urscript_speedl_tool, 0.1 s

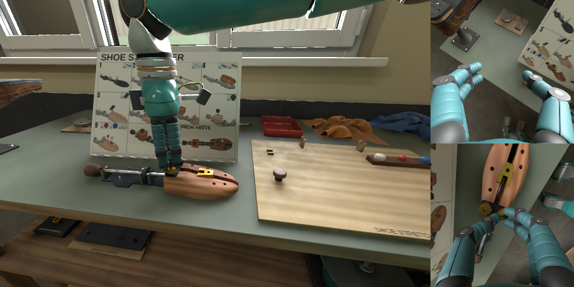R -88 178 275, 2 100 -5, 28 -6 -96, 4, tips 0 -11 145, 12 10 146, -12 9 146. L -395 -6 263, -23 78 58, 93 0 37, 69, tips 0 44 145, 12 -43 147, -12 -43 147. Base. Head -7 28. Camera 253, 0 46 89, 100 0 0

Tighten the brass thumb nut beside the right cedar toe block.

speedl(in_tool([0.003, 0.001, 0.005, 0.01, -0.12, 2.02]), a=5) # right
rq_move(240) # right
set_thumb([0.000, 0.000, 0.000]) # right
set_index([0.000, 0.000, 0.000]) # right
set_middle([0.000, 0.000, 0.000]) # right
speedl(in_tool([0.000, 0.000, 0.000, 0.00, 0.00, 0.00]), a=5) # left
rq_move(114) # left
set_thumb([0.000, 0.000, 0.000]) # left
set_index([0.000, 0.000, 0.000]) # left
set_middle([0.000, 0.000, 0.000]) # left
set_base([0.000, 0.000, 0.00])
set_head([0.00, 0.00])
